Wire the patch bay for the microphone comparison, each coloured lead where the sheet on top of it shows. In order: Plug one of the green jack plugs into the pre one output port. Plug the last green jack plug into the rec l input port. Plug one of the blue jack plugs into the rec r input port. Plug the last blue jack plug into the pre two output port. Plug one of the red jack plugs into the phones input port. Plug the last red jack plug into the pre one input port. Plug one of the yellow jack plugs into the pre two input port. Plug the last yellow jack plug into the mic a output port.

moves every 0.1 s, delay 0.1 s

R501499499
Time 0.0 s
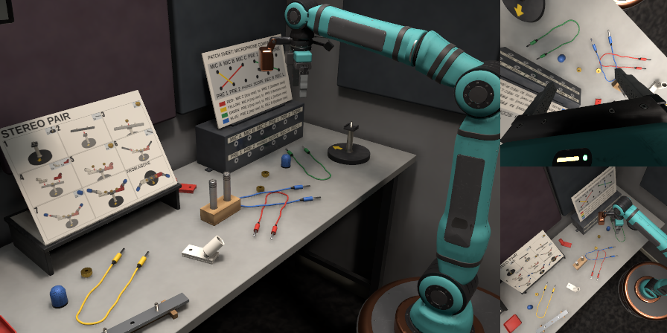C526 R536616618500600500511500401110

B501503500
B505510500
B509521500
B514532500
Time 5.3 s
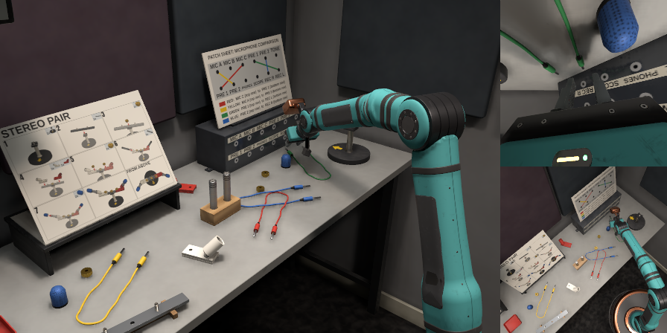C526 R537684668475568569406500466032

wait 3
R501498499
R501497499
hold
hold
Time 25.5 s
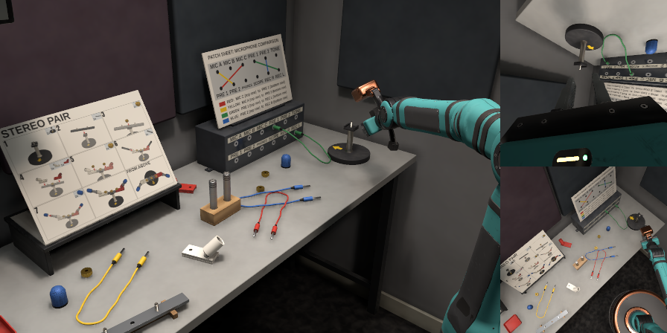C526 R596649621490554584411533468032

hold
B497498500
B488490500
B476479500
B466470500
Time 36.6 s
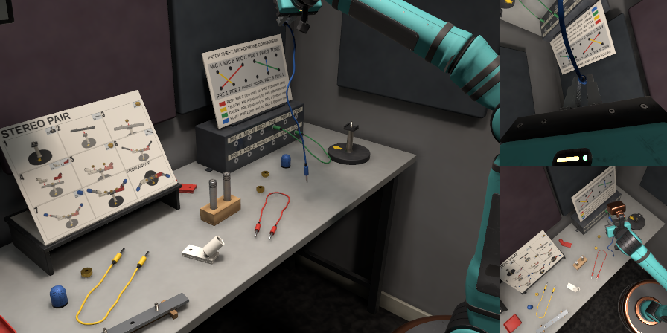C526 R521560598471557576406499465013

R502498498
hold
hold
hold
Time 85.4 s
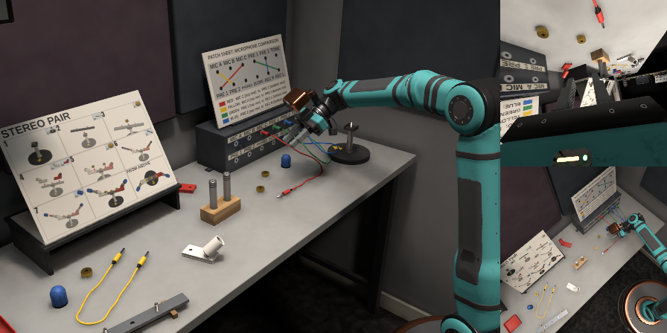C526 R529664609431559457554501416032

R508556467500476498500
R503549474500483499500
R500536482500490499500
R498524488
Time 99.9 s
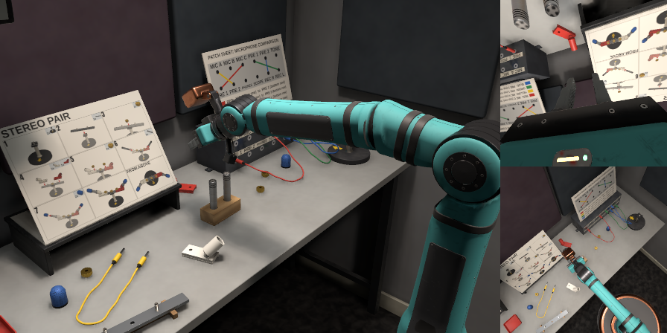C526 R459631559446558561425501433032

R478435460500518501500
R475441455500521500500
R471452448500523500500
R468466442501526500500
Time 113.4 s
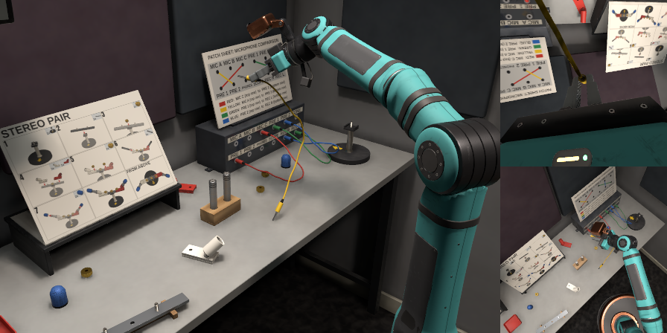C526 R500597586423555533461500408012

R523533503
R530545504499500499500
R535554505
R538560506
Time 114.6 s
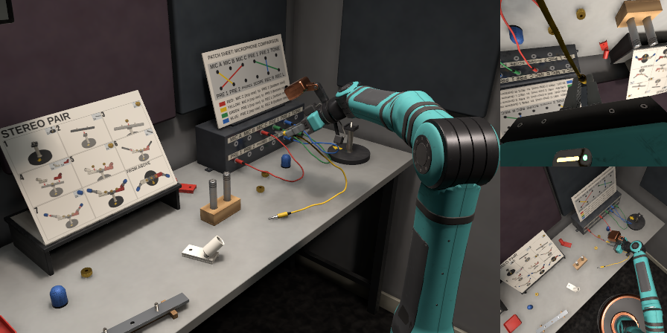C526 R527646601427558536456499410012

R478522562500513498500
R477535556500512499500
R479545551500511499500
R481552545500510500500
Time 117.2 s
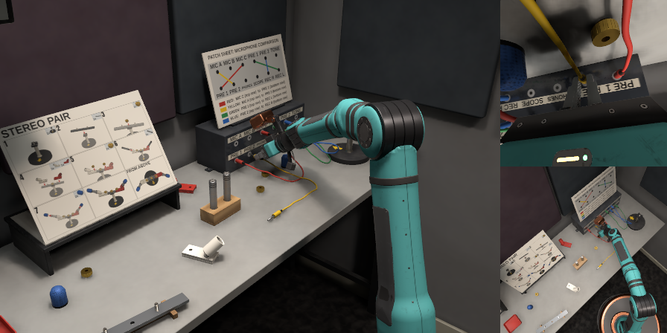C526 R504686646440561553434500425012

R495498504
R495498504
R495498505
R494498506
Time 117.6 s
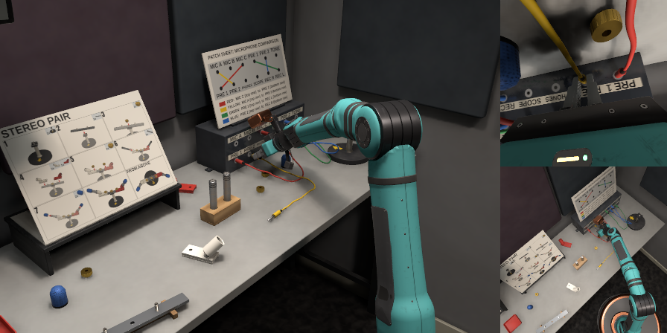C526 R502686648441561553434500425012

R495498505
R494498506
R493499507
R492499508
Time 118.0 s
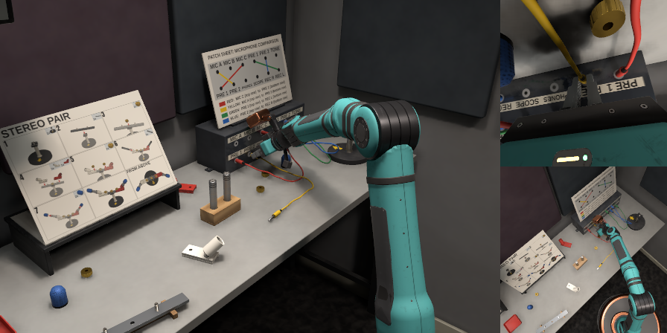C526 R501686649441561552434500425012

R493499507
R493498506
hold
hold
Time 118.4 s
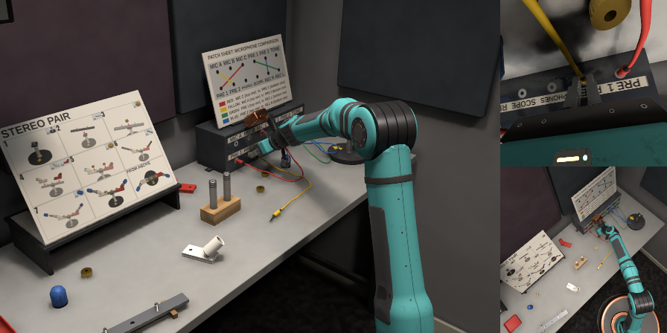C526 R500686650441562552434500425012

R497498503
R499498501
R501498500
R502498498
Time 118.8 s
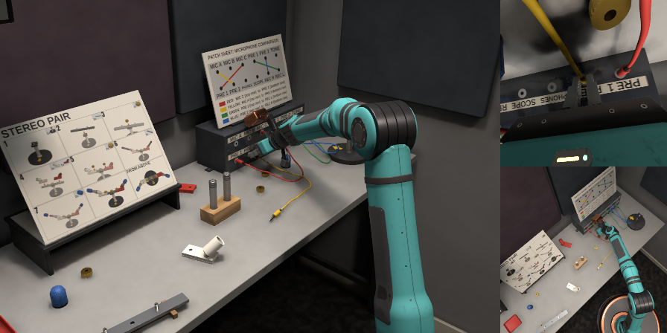C526 R500686650441561552434500425012

hold
hold
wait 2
R502498498
hold
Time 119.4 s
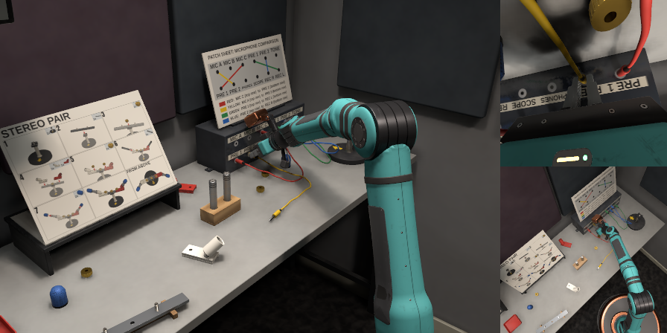C526 R500686650441561553434500425012

hold
R501498499
R500498499500499500520
hold
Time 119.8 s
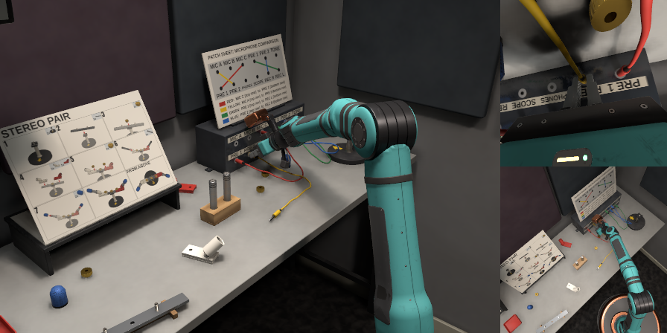C526 R500686650440560553434500425025

hold
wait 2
R504495497500501500500
R508490493
R515481485500500500500
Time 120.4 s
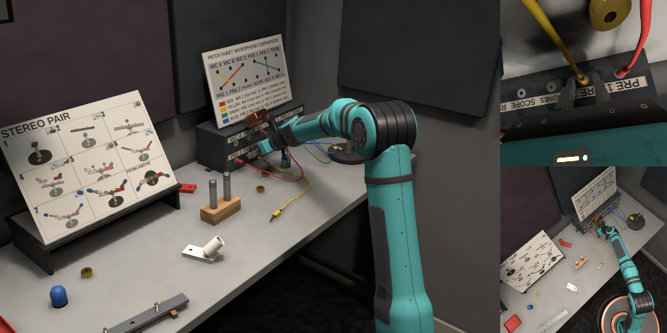C526 R500686650440561553434500425032

R520476477500497501500
R519478468501489501500
R515484459501481501500
R510491452501472502500
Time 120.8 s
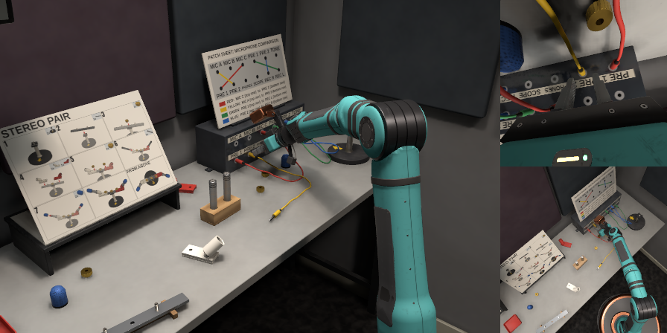C526 R506679642437560549439500421032

R508495447501467502500
R507498443500463502500
R507498442500461502500
R508499440499461502500
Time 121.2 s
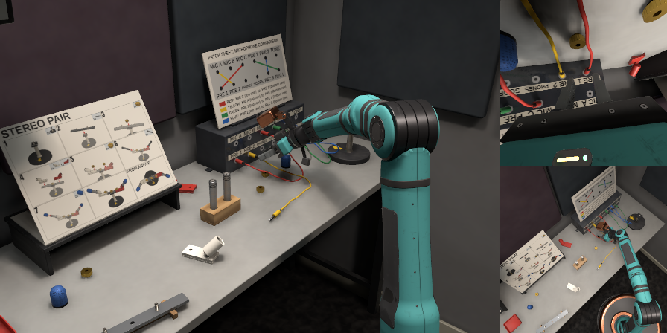C526 R508678625422558524471501404032

R509499440499461501500
R511499439499461501500
R511498440499460500500
R512499440499460500500
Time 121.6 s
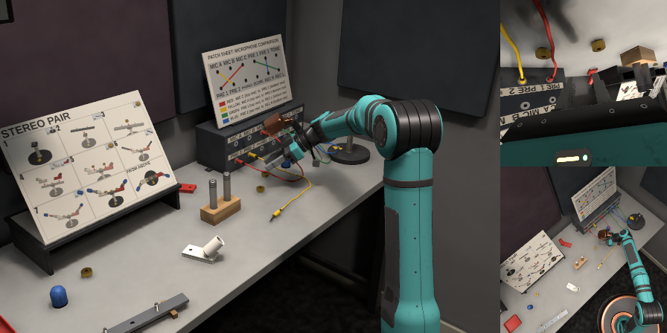C526 R512678606419557489514501401032

R513499441499460499500
R514499441499461498500
R515499443500461498500
R515499447500464498500
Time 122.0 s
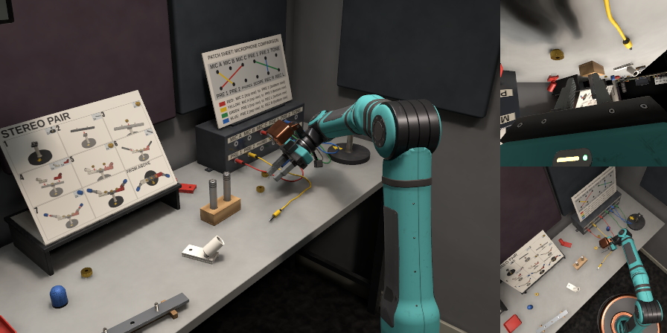C526 R516678587432559456555501416032

R514500453500467498500
R510505459500473498500
R505511465501479498500
R502514474500487499500
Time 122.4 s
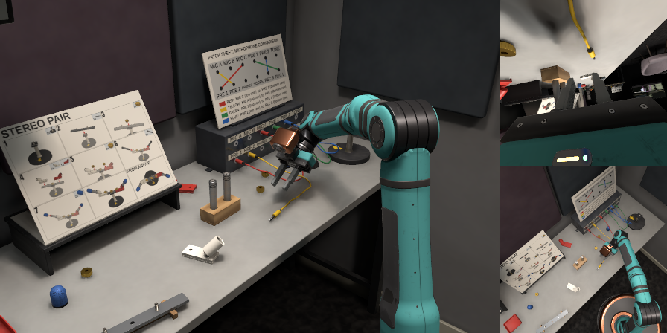C526 R520679572452560436580500440032

R499514483500493500500
R499509491500497500500
hold
hold
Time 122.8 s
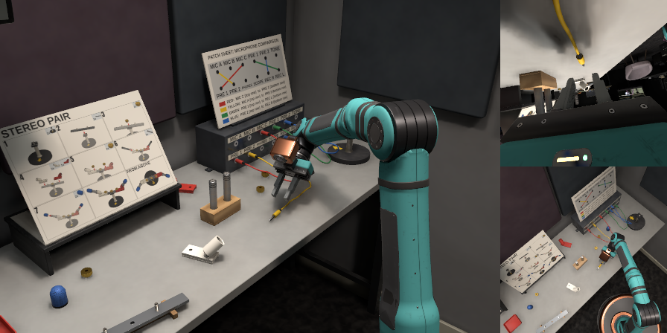C526 R520684566458561432585500448032

R501499499
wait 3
R500502498
R499506497
R498513494501500499500
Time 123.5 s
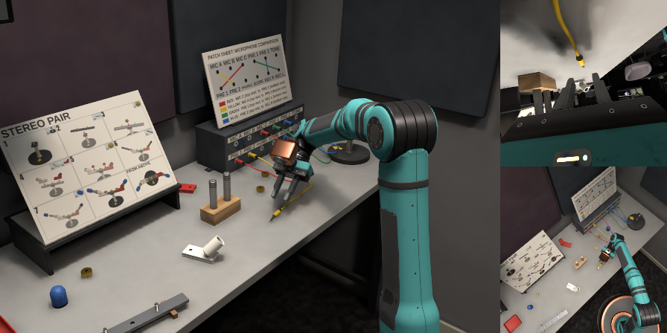C526 R519685566459561432585500448032

R497518493
R496520492501501499500
R497520492
R498516494
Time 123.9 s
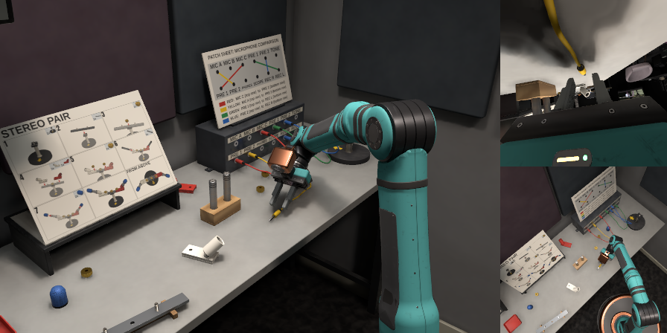C526 R518691564459562433585500447032

R499511495
R499506497
hold
hold
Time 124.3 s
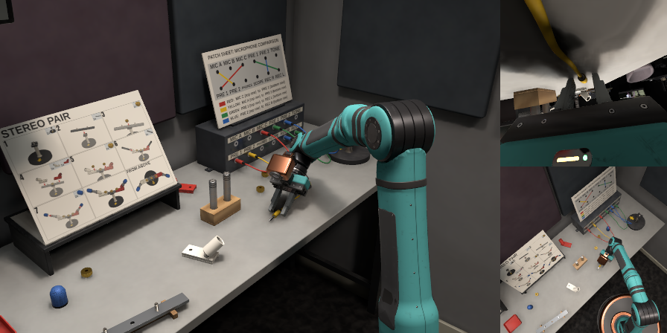C526 R517695562459562433585500447032

R501499500500500500468
hold
hold
hold
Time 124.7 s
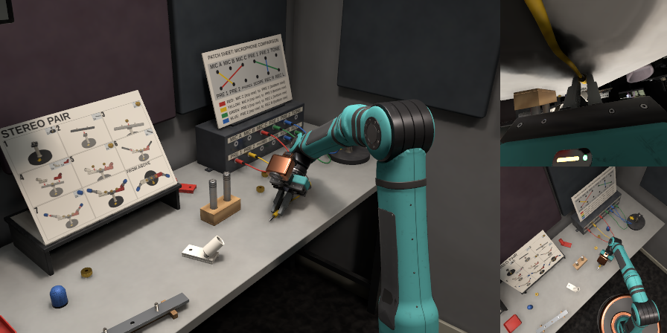C526 R517695563459562433585500447013

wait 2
R501493499
R501487500
R498478505501504500500
R493472513501508500500
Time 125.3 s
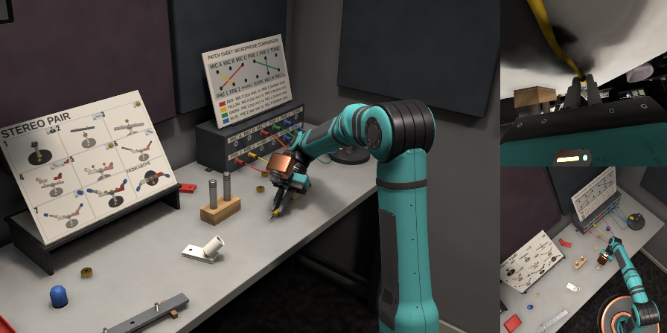C526 R517691563458562434584500446013

R486469525500516500500
R480469536500522501500
R476468546500528501500
R474467551500531501500
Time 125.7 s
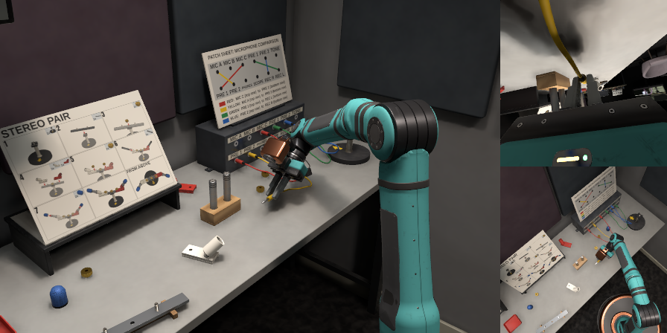C526 R511682573445563444571499430013

R474466553500533501500
R475467553501534501500
R479471550501534501500
R484476546501534501500
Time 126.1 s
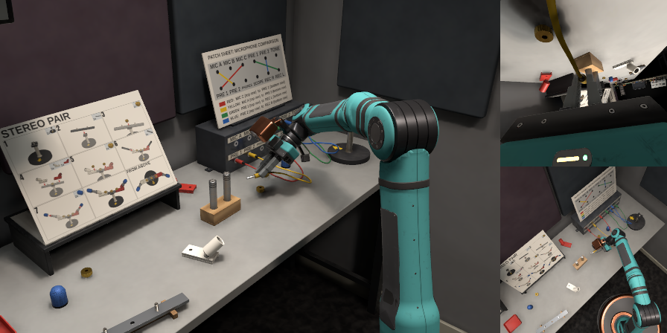C526 R502671591429563468541499409013

R490482542501534501500
R495486539501534500500
R499490536501534500500
R501491535501534500500
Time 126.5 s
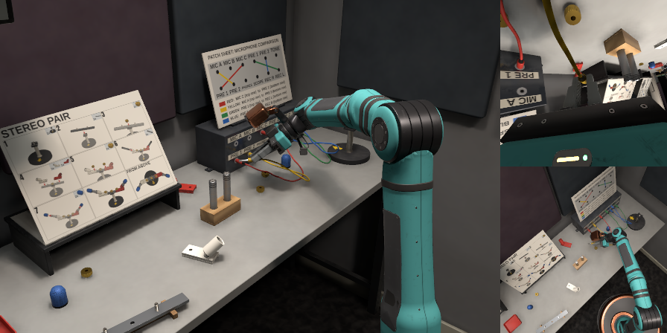C526 R499667604422563496504499400013

R503493534501534500500
R504494533501534500500
R504494532501534500500
R504494531501534500500
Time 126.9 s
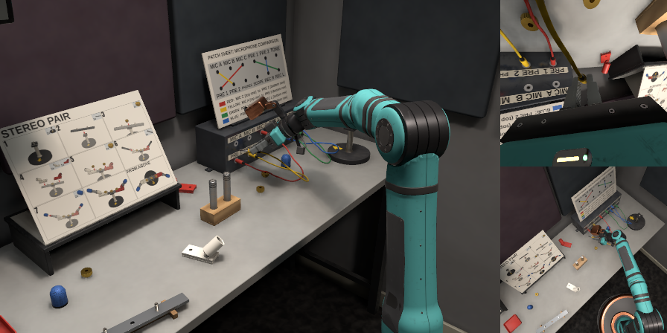C526 R500665615426563525467499406013

R503495530501531500500
R502498528501527500500
R496506526501520499500
R489514524501513499500
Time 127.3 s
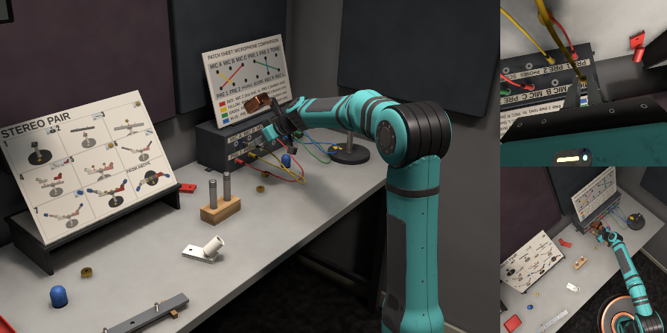C526 R500664625438563547439499421013

R487517519501507500500
R489515514
R494507507
hold
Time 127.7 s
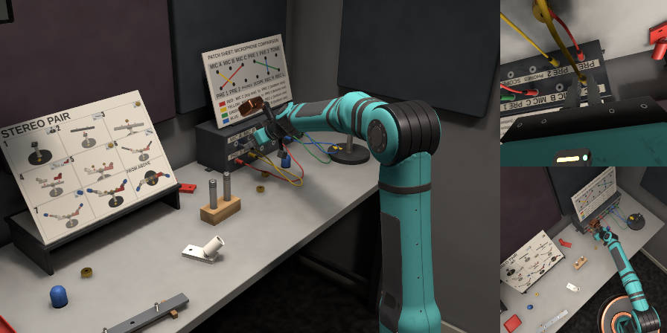C526 R495670631441562551434500425013

R500500500
hold
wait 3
R499498501500501500500
R498498503
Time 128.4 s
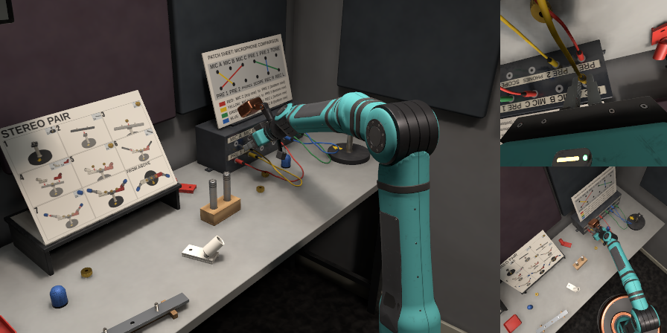C526 R495670631441562551434500425013

R496498504
R496498504
R496498504
R496498504
